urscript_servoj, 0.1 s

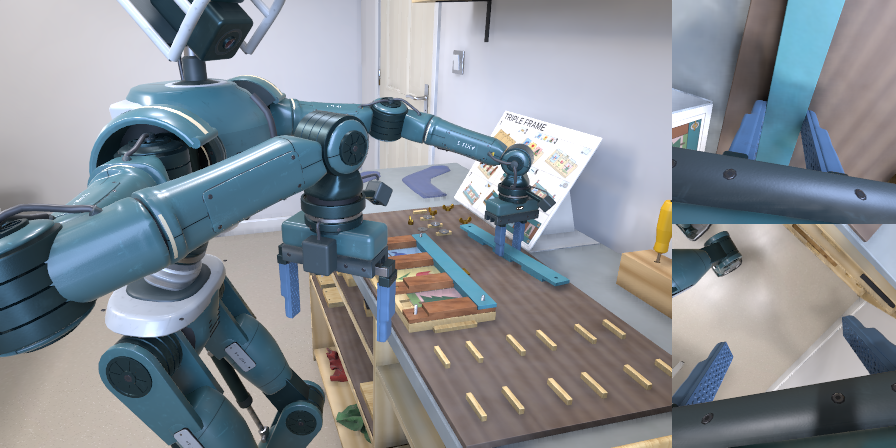R joints 91 86 -75 133 -79 101 -22, 299 -331 194, 0 0 -100, 94 -34 0, 110. L joints 87 23 -108 44 -78 75 -44, 623 255 29, 0 0 -100, -89 -45 0, 35. Torso joints 378. Base. Camera 368 -844 515, -12 92 -36, 99 12 -2
servoj([1.5928, 1.5055, -1.3166, 2.3269, -1.3740, 1.7663, -0.3783]) # right
rq_move(0) # right
servoj([1.5162, 0.4036, -1.8781, 0.7648, -1.3693, 1.3069, -0.7610]) # left
rq_move(173) # left
set_torso([0.378])
set_base([0.000, 0.000, 0.0000])

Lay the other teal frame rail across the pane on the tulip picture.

servoj([1.5929, 1.5066, -1.3164, 2.3277, -1.3738, 1.7661, -0.3785]) # right
servoj([1.5316, 0.4110, -1.8764, 0.7798, -1.3684, 1.3195, -0.7547]) # left
rq_move(194) # left
set_base([0.000, 0.000, 0.0004])
